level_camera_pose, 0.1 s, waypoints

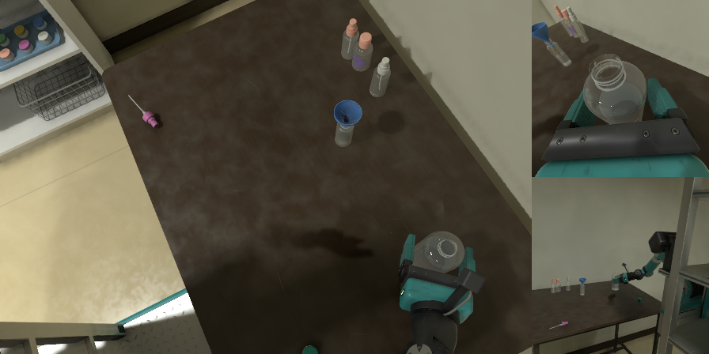R 212 725 116, 25 34 91, 97 -1 -26, 79. Camera 807, -9 94 33, 100 10 0
R553681279525534591597499474079

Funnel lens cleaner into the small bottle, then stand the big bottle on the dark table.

R553681279525534591596499474086
